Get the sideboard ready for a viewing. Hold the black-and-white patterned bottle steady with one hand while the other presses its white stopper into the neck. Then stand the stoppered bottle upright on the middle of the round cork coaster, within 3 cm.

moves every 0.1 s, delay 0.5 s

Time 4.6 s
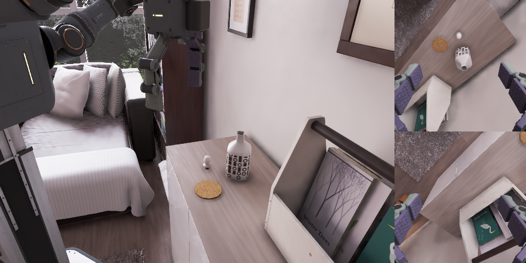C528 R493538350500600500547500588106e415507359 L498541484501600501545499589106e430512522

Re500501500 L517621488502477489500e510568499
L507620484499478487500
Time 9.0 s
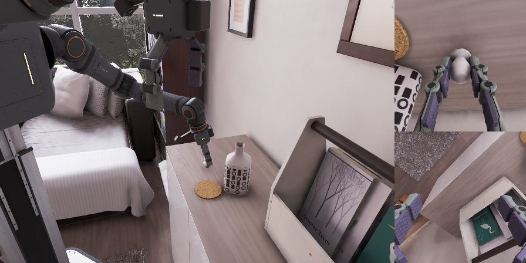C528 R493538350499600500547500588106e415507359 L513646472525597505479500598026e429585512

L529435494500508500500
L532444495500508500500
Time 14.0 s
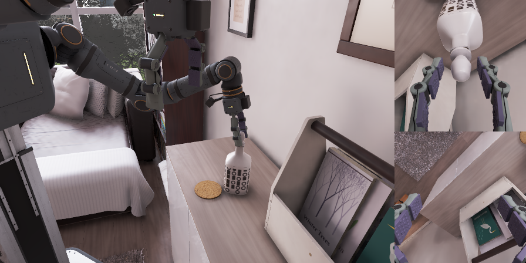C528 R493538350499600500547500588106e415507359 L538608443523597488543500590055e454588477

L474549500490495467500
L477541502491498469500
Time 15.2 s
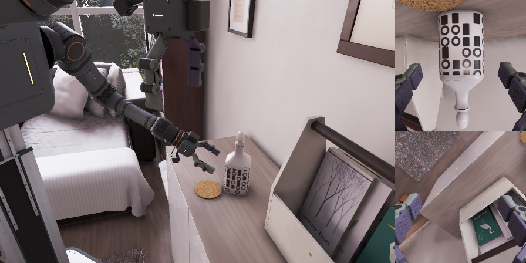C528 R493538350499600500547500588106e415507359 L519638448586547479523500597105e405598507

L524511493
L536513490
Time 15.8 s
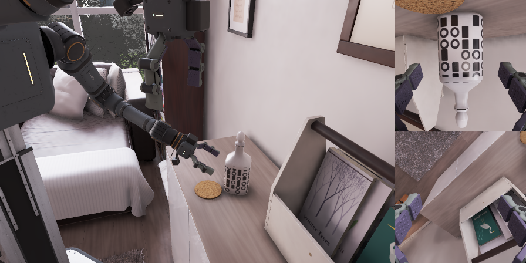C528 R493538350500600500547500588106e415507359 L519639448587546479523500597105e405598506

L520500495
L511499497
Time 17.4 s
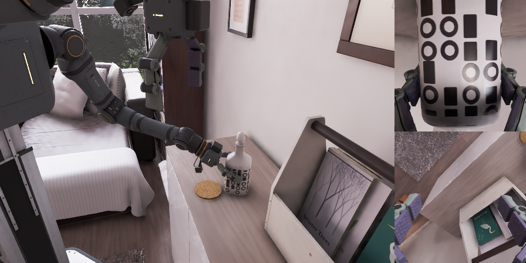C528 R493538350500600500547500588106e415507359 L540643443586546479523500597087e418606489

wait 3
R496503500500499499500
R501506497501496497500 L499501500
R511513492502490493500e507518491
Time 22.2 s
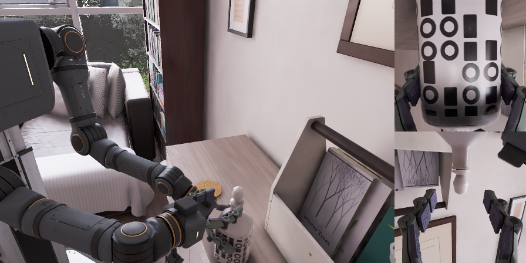C528 R515606363570521568430500572070e399594354 L528643372579545458547500588087e414610438

R523508523
R519506520
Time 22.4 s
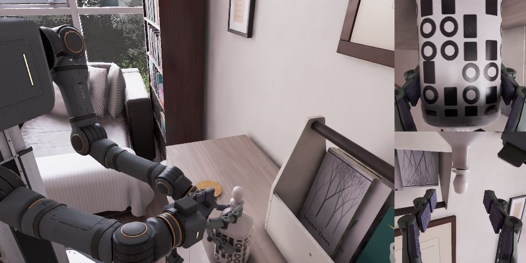C528 R515606363570521569430500571070e399594353 L528643372579545458547500588087e414610438

R515505515
R509503509
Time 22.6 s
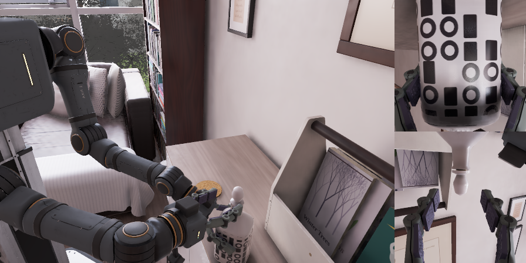C528 R518607365570520569430499571052e401592354 L528643372579545458547500588087e414610438

hold
hold
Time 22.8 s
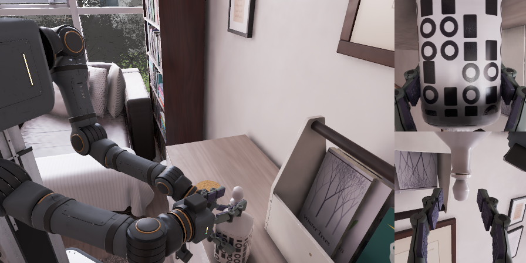C528 R522608369570520569430499571051e405588354 L528643372579546458547500588087e414610438

R500501500499500500462
hold
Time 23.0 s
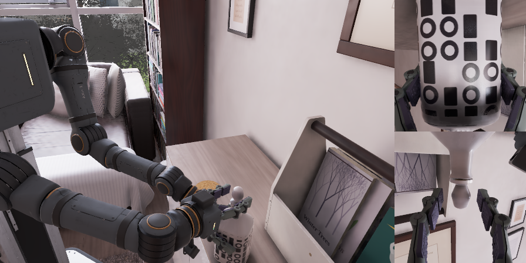C528 R524609371570520569430499571051e406586354 L528643372579546458547500588087e414610438

hold
hold
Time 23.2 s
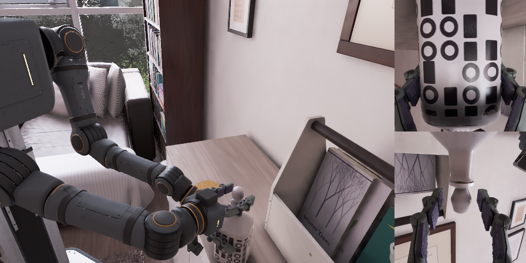C528 R526609373570520569430500571051e408583354 L528643372579545458547500588087e414610438

hold
hold
hold
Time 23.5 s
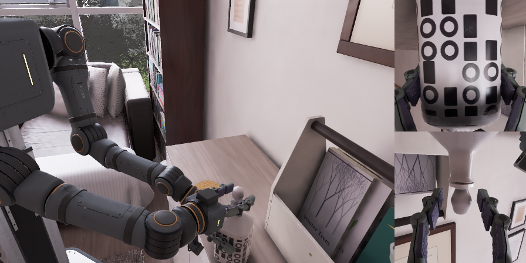C528 R526609373570521569430500571051e409583354 L528643372579545458547500588087e414610438

hold
hold
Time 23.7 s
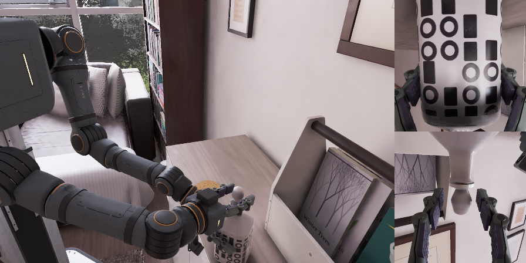C528 R526609373570521569430500571044e409583354 L528643372579546458547500588087e414610438

hold
hold
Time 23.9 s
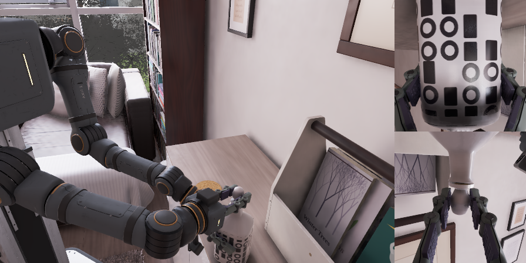C528 R526609373570521569430500571027e409583354 L528643372579545458547500588087e414610438

hold
hold
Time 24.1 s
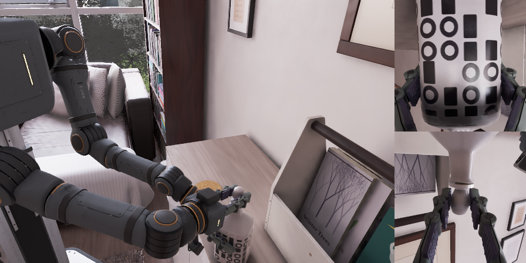C528 R526609373570521569430500571026e409583354 L528643372579545458547500588087e414610438

hold
R499502500
R499505500
R499507500
R500509500
R500511500
R500513500
R501502500500500500500 L500501500
R500501499500500501500
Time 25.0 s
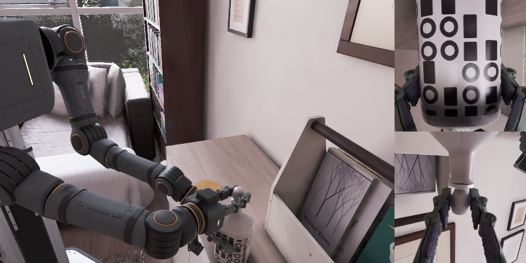C528 R526609373570521569430500571026e409583354 L528643372579545458547500588087e414610438

hold
hold
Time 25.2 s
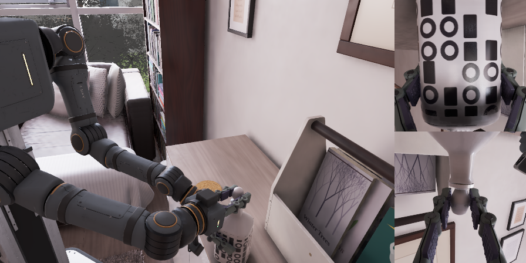C528 R526609373570520569430501571026e409582354 L528643372579545458547500588087e414610438

R499502500
hold
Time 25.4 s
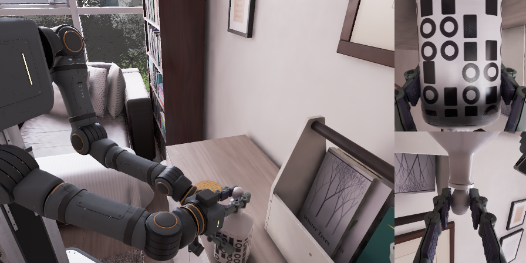C528 R526610373570520569430501571026e409582354 L528643372579545458547500588087e414610438

R499501500500500501523
hold
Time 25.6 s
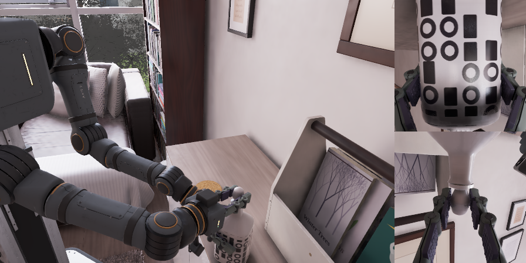C528 R526610373570520569430501571026e409582354 L528643372578546458547500588087e414610438

R499501499501500502538
R493499494
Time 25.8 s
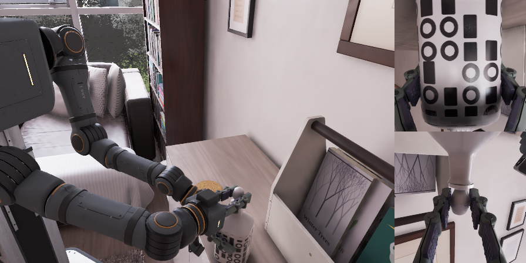C528 R526610373570520569430501571026e409582354 L528643372579546458547500588087e414610438

R485496485
R476494478
R472493474
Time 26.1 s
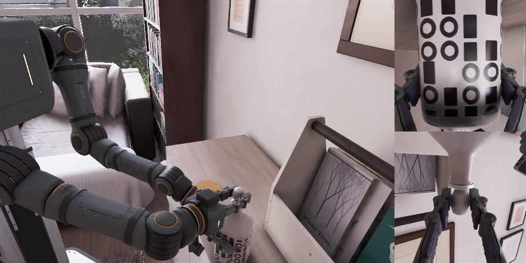C528 R526610373570521569430501571028e409583354 L528643372579546458547500588087e414610438

R472493474 L499493504
R475494476 L497483511500499500500
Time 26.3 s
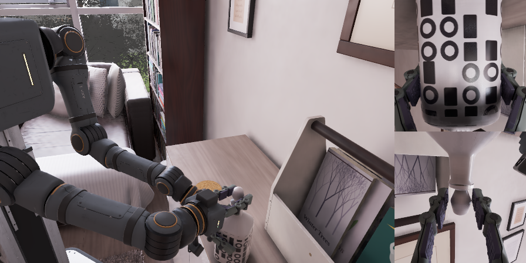C528 R526610373570521569430500571048e408583354 L528643372579545458547500588087e414610438

R481495483 L494476526500497500500
L490476543500496499500
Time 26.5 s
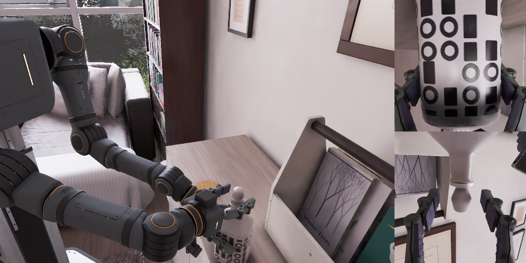C528 R524609371570521569430499571064e407585354 L528643372579545458547500588087e414610438

L486483559500495499500
L484489571500494499500
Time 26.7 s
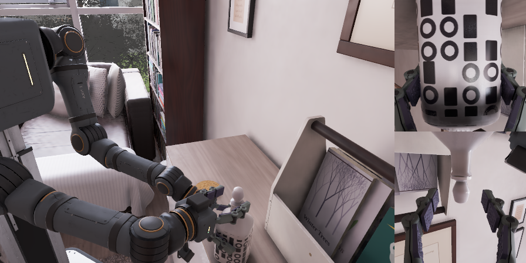C528 R520608367570521568430499571064e403590354 L528643372579545458547500588087e414610438

L484494577500493499500
L483496579500493499500
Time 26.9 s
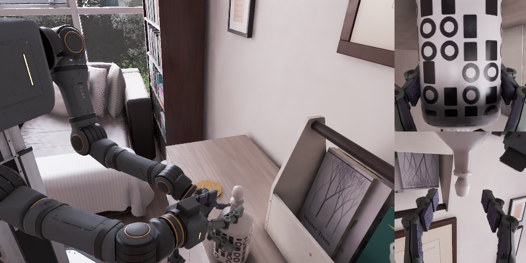C528 R516607362570522568430499572064e399593353 L528642374578546458547500588087e413611439

L483498577500494499500
L483498574500494499500
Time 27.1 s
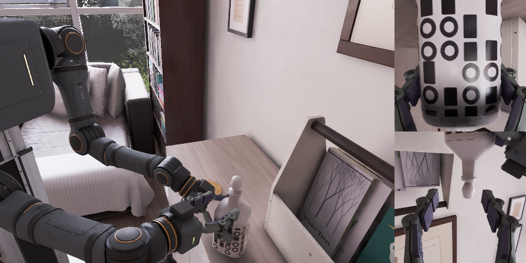C528 R513606360570521569430499571064e398595352 L527637379579546460545500589087e410612442

L485500567500495500500
L486503559501495500500
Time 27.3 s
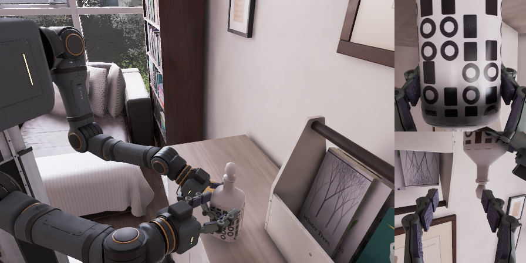C528 R513606360569521569430499571064e398595352 L523635394581546463541500591087e404615456

L489508548
L491513538501497499500
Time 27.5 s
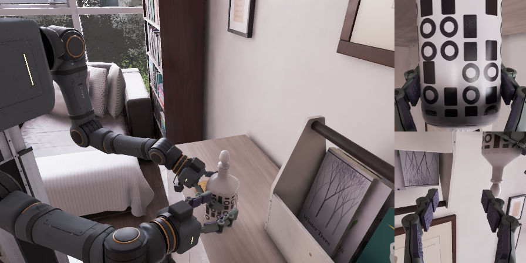C528 R513606360569521569430499571064e398595352 L521635404582546465539500592087e403615462

L493516525500498499500
L495517515
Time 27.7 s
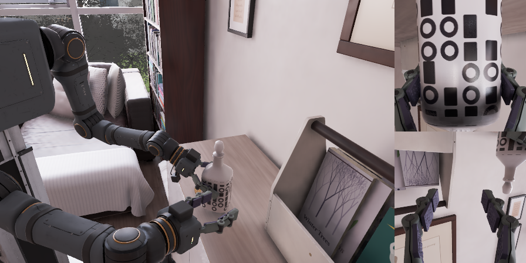C528 R513606360569521569430499571064e398595352 L519635417583546468536501593087e401613476

L497514507
hold
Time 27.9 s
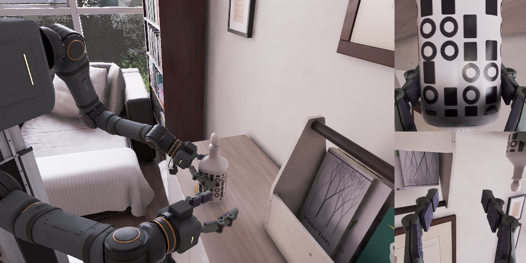C528 R513606361569521569430499571064e398595352 L516635429584546470533501594087e401607494

hold
hold
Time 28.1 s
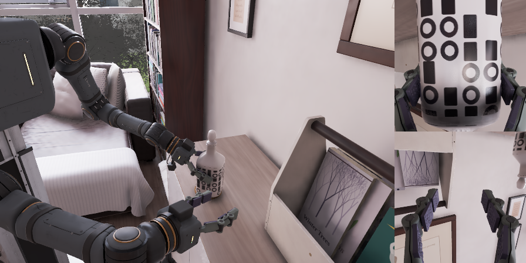C528 R513606361569521569430499571064e398595352 L515637434584546471532500595087e401605497

L499502500500500500515
hold
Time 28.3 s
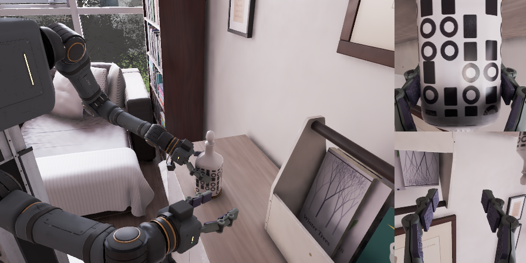C528 R513606360569521569430499571064e398595352 L514640438584546472531500595087e400604500

hold
hold
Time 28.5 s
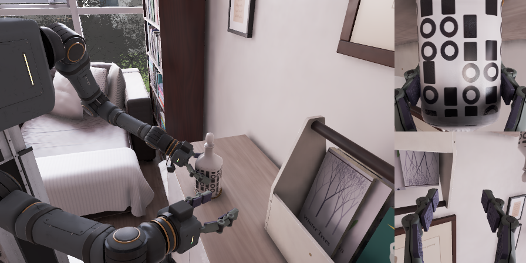C528 R513606360569521569430499571064e398595352 L514641438585545472531500595087e399604499

hold
hold
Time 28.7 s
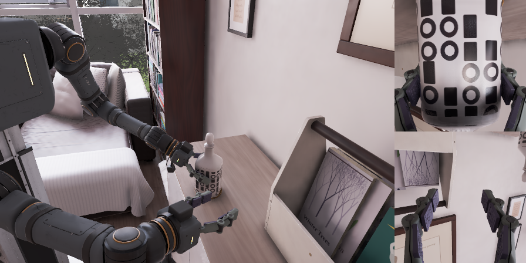C528 R513606360569521569430499571064e398595352 L514641438585545472531500595087e399604499

L496500501500500500503
L486498504
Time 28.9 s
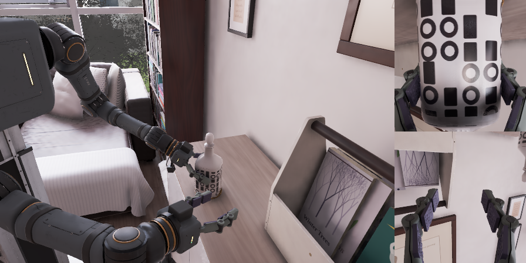C528 R513606360569521569430499571064e398595352 L514642438585545472531500595090e399604499

L474496509
L461493513
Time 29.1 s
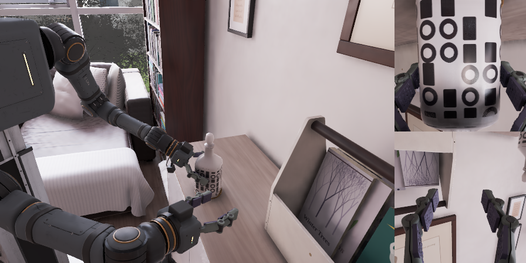C528 R513606360569521569430499571064e398595352 L514642438585545472531500595102e399604499

L454490514
L453488514
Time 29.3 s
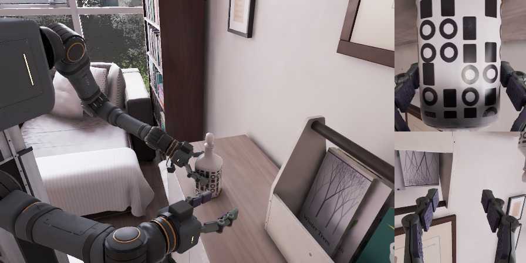C528 R513606360569521569430499571064e398595352 L514642438585545472531500595103e399604499

L456487512
L462487510
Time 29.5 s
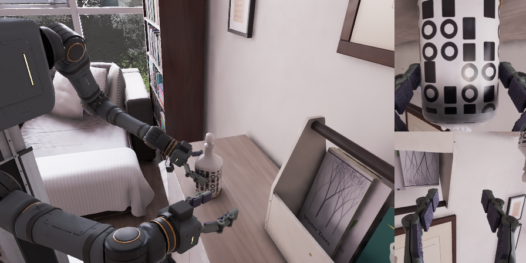C528 R513606360569521569430499571064e398595352 L512641439584546472531500595105e399603500

L469489508
L480493504
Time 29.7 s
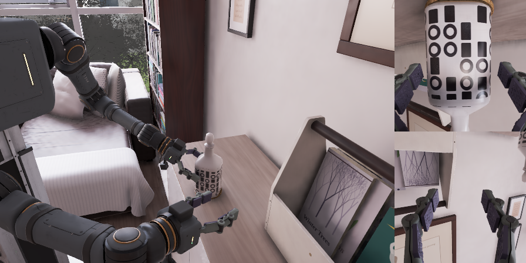C528 R513606360569521569430499571064e398595352 L503640442584546472531500595105e394597509

hold
hold
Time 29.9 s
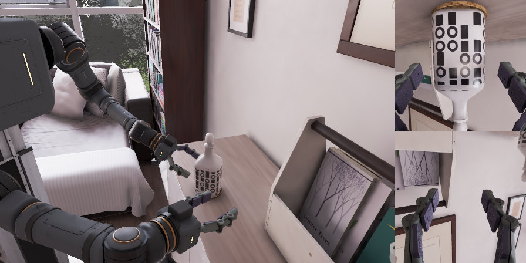C528 R513606360569521569430499571064e398595352 L496637445584546472531500595105e393590516

hold
hold
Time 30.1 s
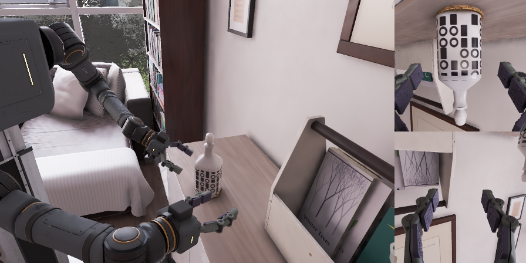C528 R513606360569521569430499571064e398595352 L491635446584546472531500595105e393587519

hold
L499502498
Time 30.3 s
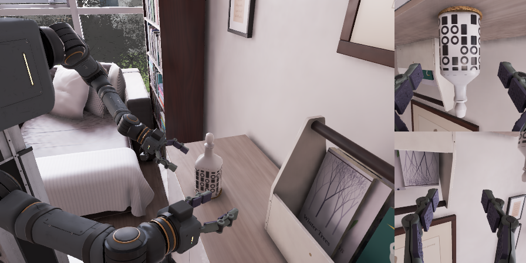C528 R513606360569521569430499571064e398595352 L488634447584546472531500595105e394580523

L499502497
hold
hold
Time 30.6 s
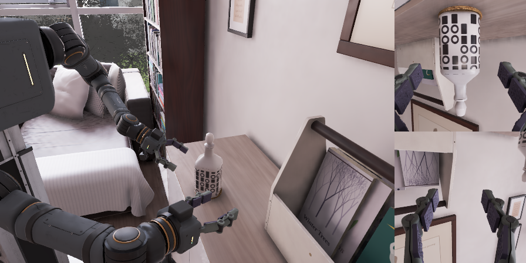C528 R513606360569521569430499571064e398595352 L488634447584546472531500595105e394580523

L499502498
hold
hold
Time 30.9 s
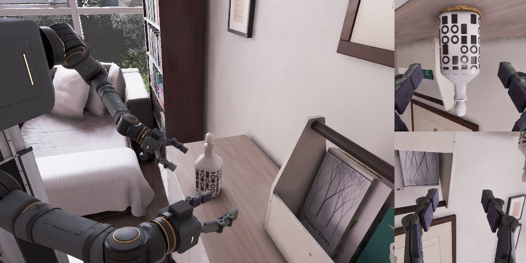C528 R513606360569521569430499571064e398595352 L488634447584546472531500595105e393581523

hold
hold
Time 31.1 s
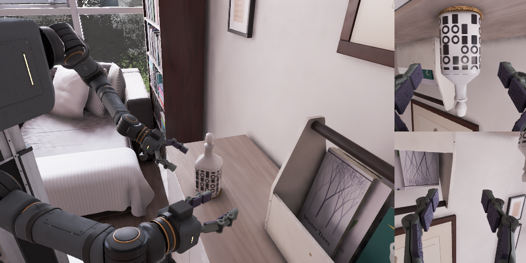C528 R513606360569521569430499571064e398595352 L488634447585546472531500595105e393581522

hold
hold
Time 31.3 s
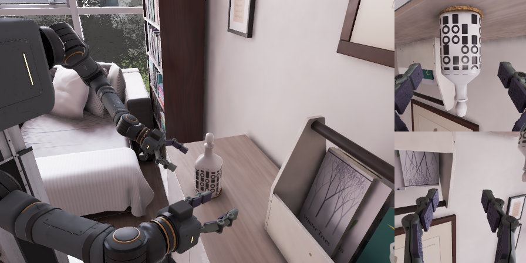C528 R513606360569521569430499571064e398595352 L488634447584546472531500595105e393581522

hold
hold
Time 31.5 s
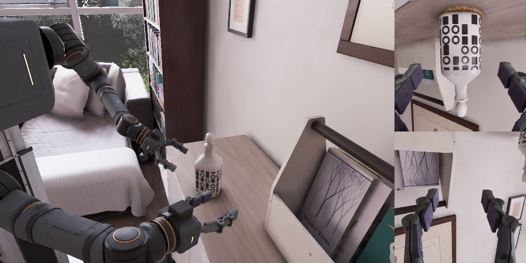C528 R513606360569521569430499571064e398595352 L488634447584546472531500595105e393581522

hold
hold
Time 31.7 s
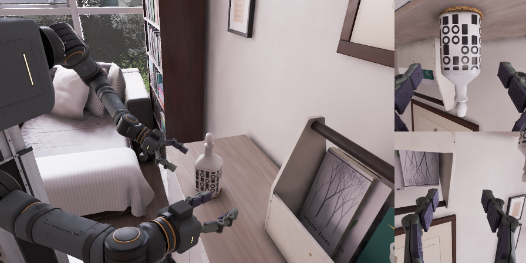C528 R513606360569521569430499571064e398595352 L488634447584546472531500595105e393581522

hold
hold
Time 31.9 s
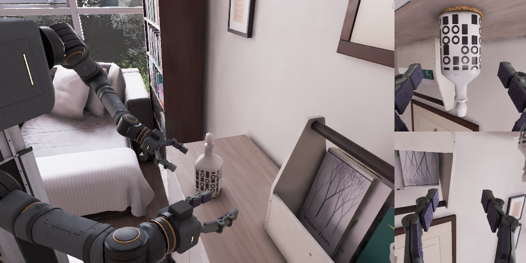C528 R513606360569521569430499571064e398595352 L488634447584546472531500595105e393581522

hold
